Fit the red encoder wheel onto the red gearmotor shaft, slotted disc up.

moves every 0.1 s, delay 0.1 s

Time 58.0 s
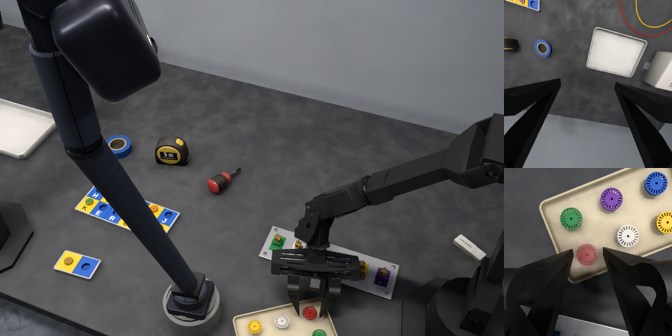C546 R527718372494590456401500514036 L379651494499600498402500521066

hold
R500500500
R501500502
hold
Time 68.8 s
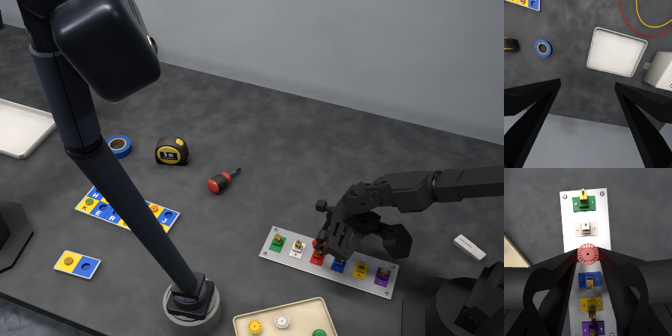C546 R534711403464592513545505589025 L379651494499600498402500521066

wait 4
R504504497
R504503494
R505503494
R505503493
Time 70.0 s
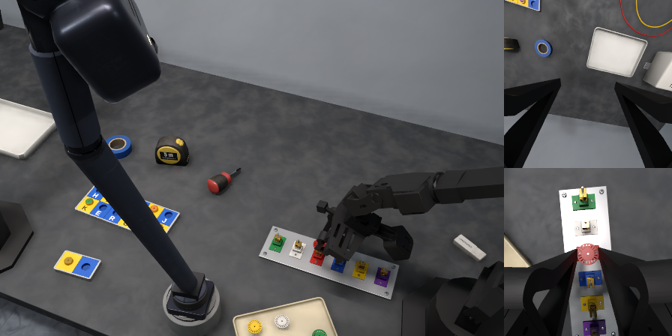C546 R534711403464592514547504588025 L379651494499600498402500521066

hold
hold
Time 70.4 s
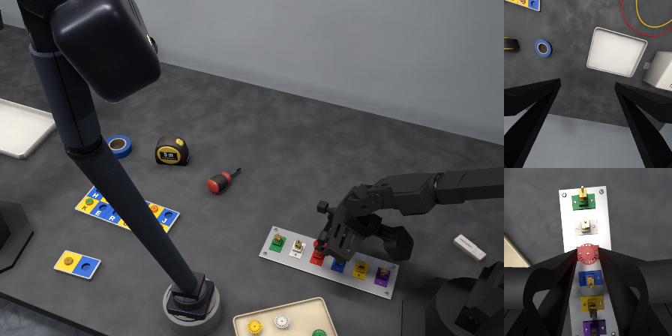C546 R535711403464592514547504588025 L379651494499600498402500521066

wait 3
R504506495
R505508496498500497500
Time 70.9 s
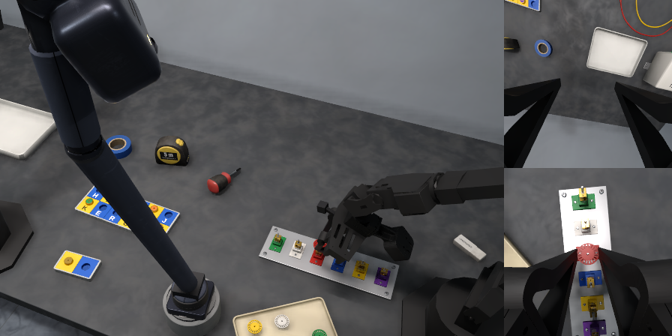C546 R535711403464592515547504588025 L379651494499600498402500521066

R506511495
R507513494497500496500
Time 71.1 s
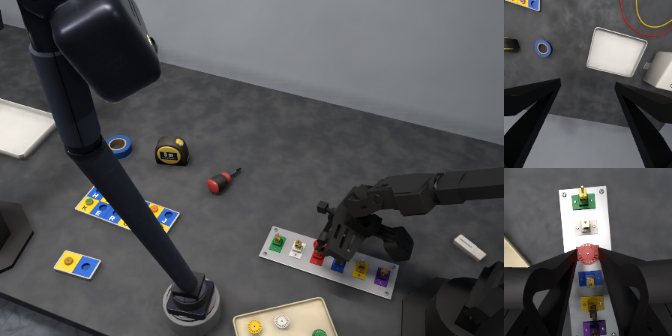C546 R535712403464592515547504588025 L379651494499600498402500521066

R509515492496499495500
R510515491
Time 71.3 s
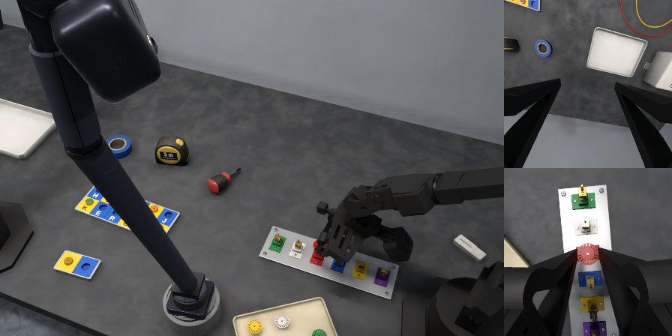C546 R535713403465593514547504588025 L379651494499600498402500521066

R510513490
R510511491
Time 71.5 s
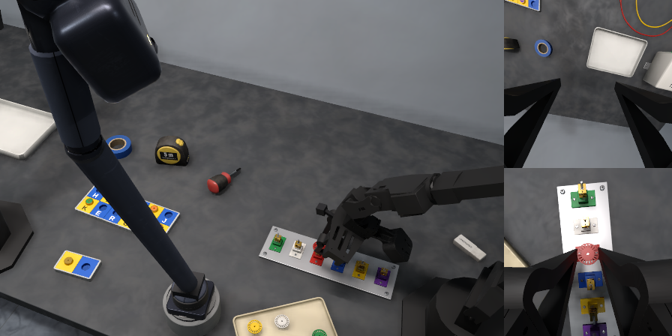C546 R535713403465593514547504588025 L379651494499600498402500521066

R506507494498500497500
R503504497499500499500
R502503498
hold
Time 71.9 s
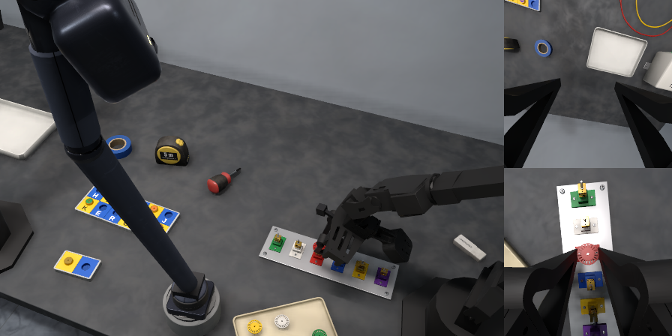C546 R534713403465593514547504588025 L379651494499600498402500521066

hold
R502503498500500499517
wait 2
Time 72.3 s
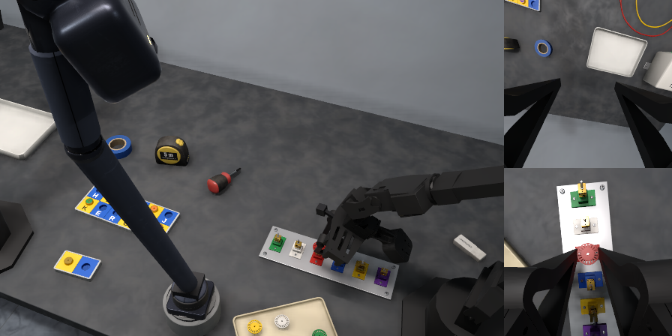C546 R535714403466593514547504588032 L379651494499600498402500521066

hold
hold
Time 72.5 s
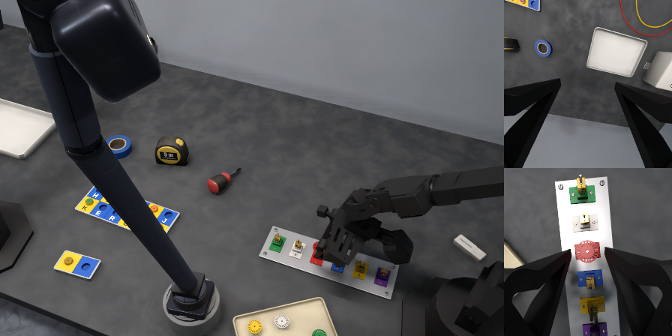C546 R535714403466593514547504588042 L379651494499600498402500521066

hold
R498495500
R498489500500500501500
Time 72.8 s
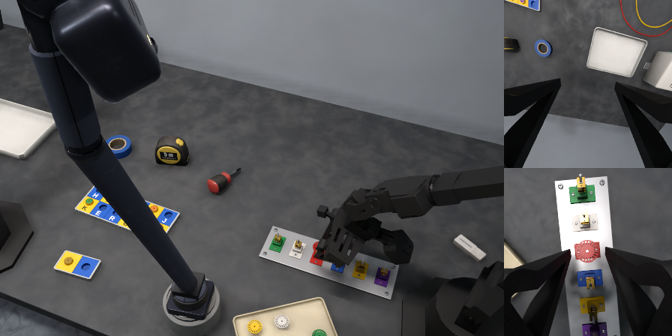C546 R535714403466593514547504588042 L379651494499600498402500521066

R496475500
R493457503501500503500
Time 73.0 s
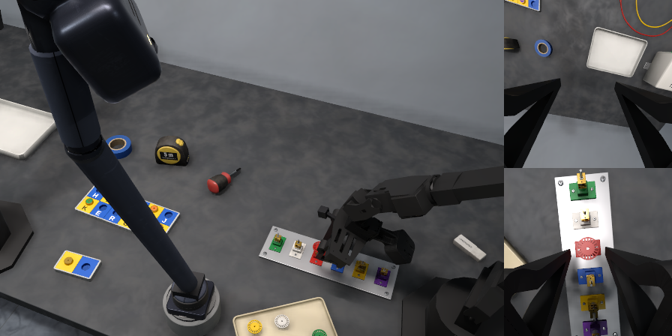C546 R536713402468594513547505588042 L379651494499600498402500521066

R490443505
R490436506503499504500
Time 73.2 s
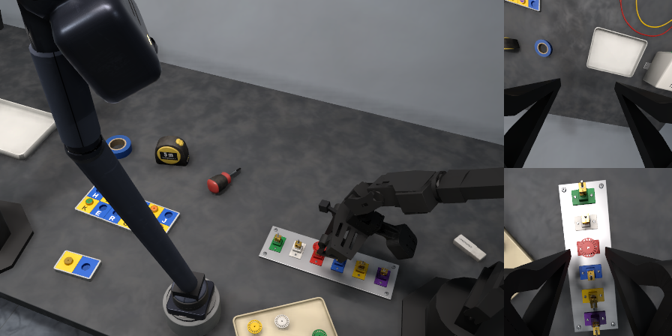C546 R535706402467594512547505588042 L379651494499600498402500521066

R491436506
R492441506503500504500
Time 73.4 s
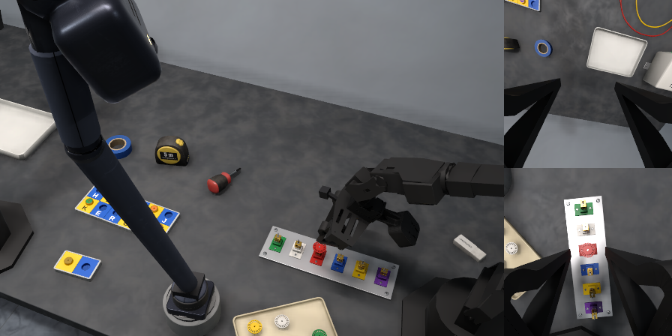C546 R535697403466593513547505588042 L379651494499600498402500521066

R494452505
R495464505
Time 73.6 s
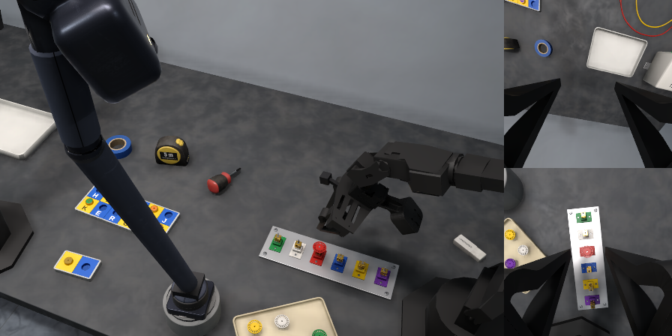C546 R534689403465593513547505588042 L379651494499600498402500521066

R496475504
hold
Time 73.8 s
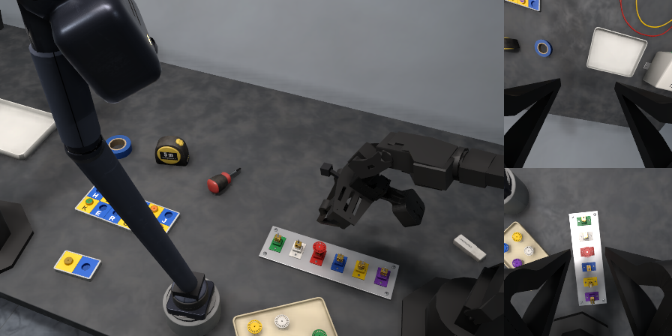C546 R534687403465593513546505588042 L379651494499600498402500521066

hold
hold
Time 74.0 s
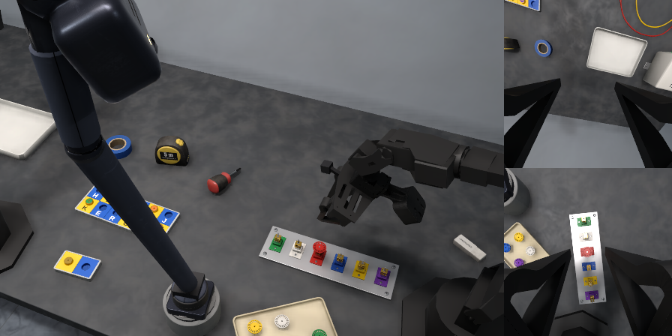C546 R534687403465593513546505588042 L379651494499600498402500521066

hold
hold
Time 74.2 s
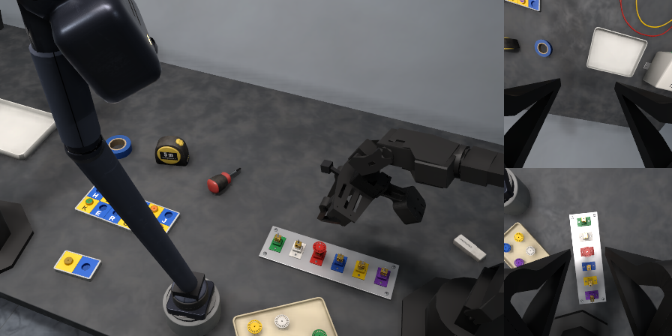C546 R534687403465593513546505588042 L379651494499600498402500521066

hold
hold
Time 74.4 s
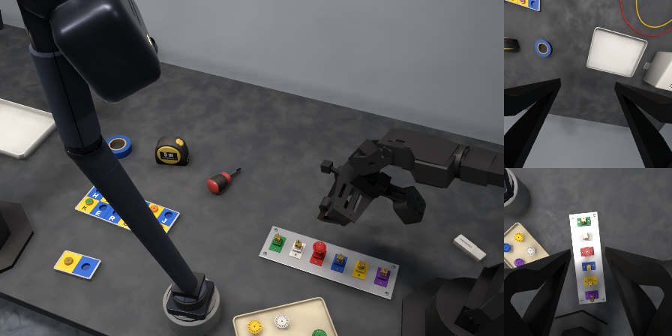C546 R534687403465593513546505588042 L379651494499600498402500521066

hold
hold
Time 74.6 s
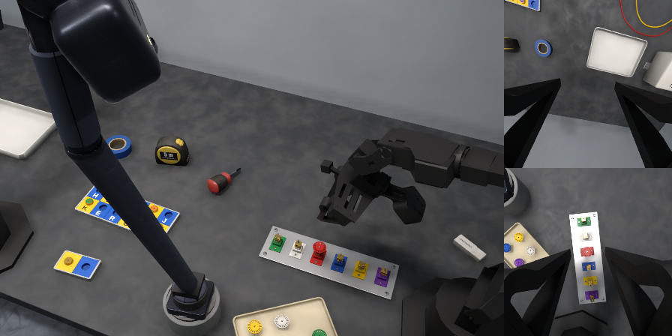C546 R534687403465593513546505588042 L379651494499600498402500521066

hold
hold
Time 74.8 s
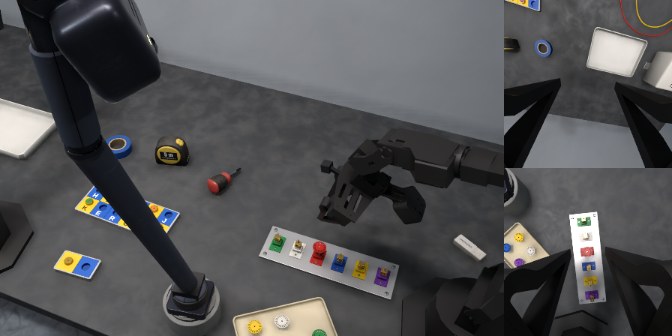C546 R534687403465593513546505588042 L379651494499600498402500521066

done
